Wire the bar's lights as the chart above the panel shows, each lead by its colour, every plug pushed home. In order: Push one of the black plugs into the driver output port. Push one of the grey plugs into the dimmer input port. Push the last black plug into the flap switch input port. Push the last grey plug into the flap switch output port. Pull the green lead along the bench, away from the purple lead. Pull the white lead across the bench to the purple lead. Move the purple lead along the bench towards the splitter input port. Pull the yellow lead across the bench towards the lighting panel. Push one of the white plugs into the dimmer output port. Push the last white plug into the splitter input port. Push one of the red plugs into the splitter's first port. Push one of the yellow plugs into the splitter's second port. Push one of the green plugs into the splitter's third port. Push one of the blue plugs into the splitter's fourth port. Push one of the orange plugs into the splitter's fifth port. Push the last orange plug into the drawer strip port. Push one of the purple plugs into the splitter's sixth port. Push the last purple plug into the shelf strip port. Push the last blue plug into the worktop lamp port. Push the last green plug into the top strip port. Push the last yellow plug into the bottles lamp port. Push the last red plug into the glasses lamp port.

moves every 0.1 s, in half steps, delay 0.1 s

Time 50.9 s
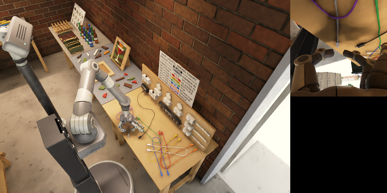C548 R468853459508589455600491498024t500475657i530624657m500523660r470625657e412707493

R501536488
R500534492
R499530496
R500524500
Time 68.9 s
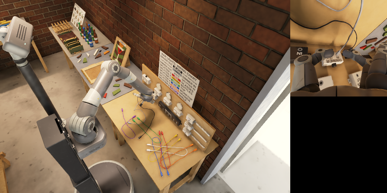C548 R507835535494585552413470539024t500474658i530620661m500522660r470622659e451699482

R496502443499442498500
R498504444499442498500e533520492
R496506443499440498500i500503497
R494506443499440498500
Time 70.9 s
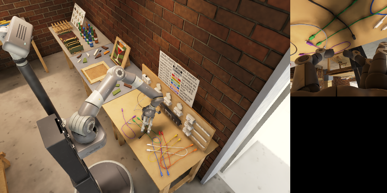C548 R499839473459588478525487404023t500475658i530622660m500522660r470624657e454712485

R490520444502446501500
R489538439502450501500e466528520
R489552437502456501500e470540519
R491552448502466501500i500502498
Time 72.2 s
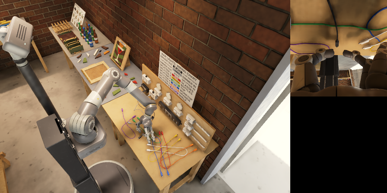C548 R496853454472589463568491427023t500475658i530623659m500522660r470624657e446722490

R492536492
R493534494500502500500
R497530497
R500524500
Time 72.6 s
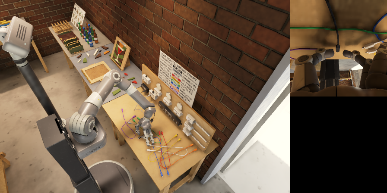C548 R495861453472589463566490426023t500475658i530623659m500522660r470624657e447727490

R500514500
hold
hold
Rt500504500i500502498m500496500
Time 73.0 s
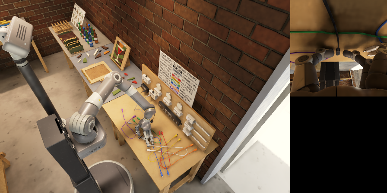C548 R495863453472589464566491426023t500475658i530623659m500522660r470624657e448729490

Rt500505500m500495500
Rm500495500
Rt500504500m500495500
Rt500503500m500495500
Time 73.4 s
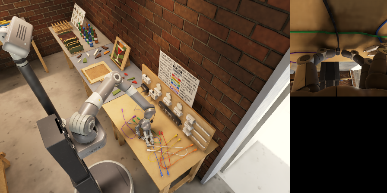C548 R495863453472589464566491426013t500480658i530622660m500517660r470624657e448729490

Rt500503500m500495500
Rt500504500m500495500
Rt500499500m500499500
Rt500504497i500501499m500492496r500497502
Rt500509494i500498502m500484490r500493506
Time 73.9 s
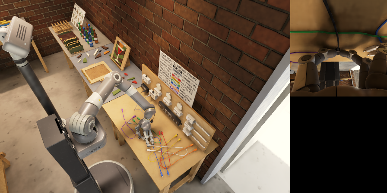C548 R495862453472589464566491426008t500482659i530621660m500513661r470624657e448728490

Rt500512492i500495504m500481487r500492506
Ri500493505m500482488r500492506
Rt500514492i500493505m500480487r500492506
Rt500512493i500492506m500482489r500492505
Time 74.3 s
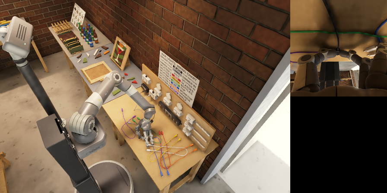C548 R495862453472589464566490426006t500483658i530617663m500512659r470615664e448728490

Rt500514492i500492506m500479487r500492505
Rt500515491m500477486r500492505
Rt500516490i500492506m500476484r500492505
Rt500517490m500475484r500492504
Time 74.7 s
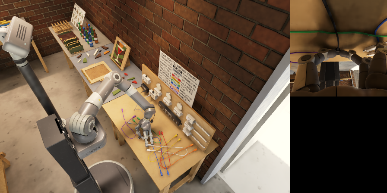C548 R495862453473589463566490426005t500483658i530615665m500511660r470605671e447728490

R498500501t500517489i500493505m500474483r500492504
R498484501t500518489r500494503
R499464502
R501448504501504502500t500517490m500475484r500497501
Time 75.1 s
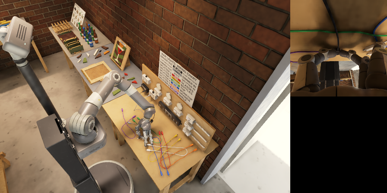C548 R494860453473589463566490426005t500483659i530609670m500511661r470596675e446725490

R500440508499510502500t500513492i500499501m500480488r500496502
R501442529498524499500t500510494i500499501m500485491r500495502
R499450551496540499500t500512493m500483490r500498501
R500460564496550499500t500514492i500501499m500480488r500501500
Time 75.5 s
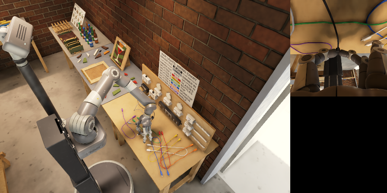C548 R494847458468589467556489418005t500483659i530606671m500511661r470592677e447716489

R499466568496554499500t500515490m500478485r500502499
R499468568498554501500t500517489m500476483
R497470567498554501500t500518488m500473481
R497472567498556501500r500501500e518478486
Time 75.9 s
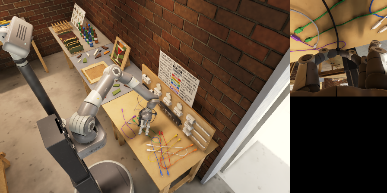C548 R494840473458588479519486403005t500483659i530603673m500512661r470593677e451710486

R496474569498556501500e513482489
R496474569498556501500e514478487
R497476567498556501500
R495476567498556501500
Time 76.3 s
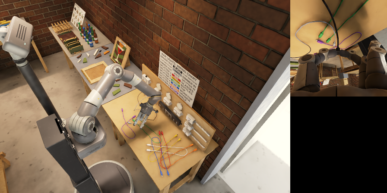C548 R493834488453588496477483404005t500483659i530603674m500511661r470594677e454705483

R494476569497556503500
R494474569497554503500
R495474567498554501500
R494474569499556502500
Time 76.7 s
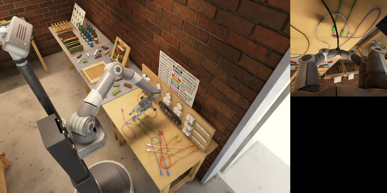C548 R492828504453587513440479423005t500483659i530603674m500511661r470594677e453699481

R493474568499556504500
R493474568499554504500
R493476568499554504500
R493476568499554504500
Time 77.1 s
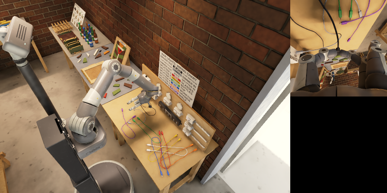C548 R490823520461587530414477455005t500483659i530603674m500511661r470594677e449693480

R493474568499554504500e464476503
R492474570501554502500e457476505
R493474568501556502500e456476503
R493474568501556504500e454478502
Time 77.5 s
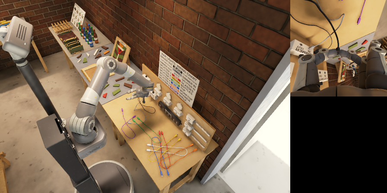C548 R489817536474586544404473495005t500483659i530603674m500511661r470594677e440687481

R492474570501554504500
R492474570501554502500
R490476570501554502500
R491484566503550503500
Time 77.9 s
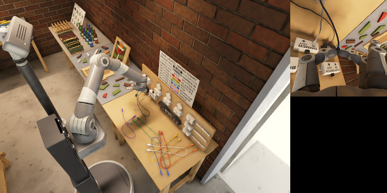C548 R488812551491585551411470535005t500483659i530603674m500511661r470594677e430684482

R497492561504546501500
R500502556502540501500
R499506553502536501500
R500512549502534501500
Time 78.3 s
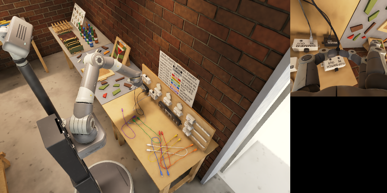C548 R488811564507584553428467562005t500483659i530603674m500511661r470594677e422687485

R502514546502532501500
R502512540502526499500
R500510531502522499500
R500506516
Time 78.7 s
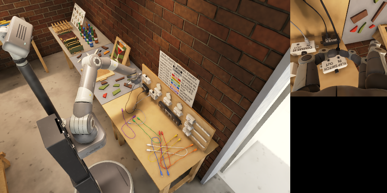C548 R488813574518584551444466576005t500483659i530603674m500511661r470594677e417693488

hold
R502500499500500500500t500517489m500475483
Rt500514491i500503498m500480487r500497501
Rt500510494m500486492r500496501
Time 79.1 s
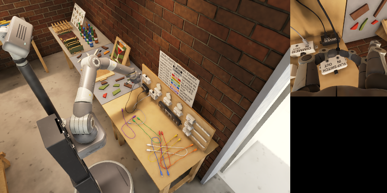C548 R488814575520584551447466578005t500483659i530603674m500511661r470594677e417694489

Rr500498501
Ri500505497r500501500
Rr500502499
hold
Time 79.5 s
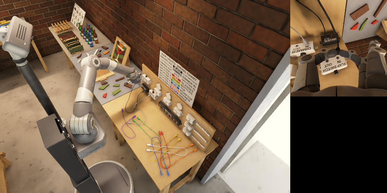C548 R488814575520584551447466578005t500483659i530604673m500511661r470592677e417694489

R499498502
R507496506499496502500
R516496508497494503500
R522498510498496501500
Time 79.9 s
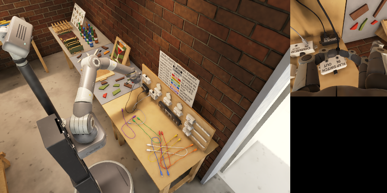C548 R489813576519584551446466577005t500483659i530607671m500511661r470593677e419695489

R520498511
R515498512r500501500
R512500509
R511500507
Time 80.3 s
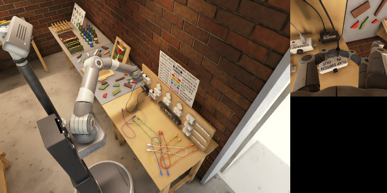C548 R493813579518585550445466576005t500483659i530607671m500511661r470594677e421698490

R509500506
R507500506
R507500504
R507498506
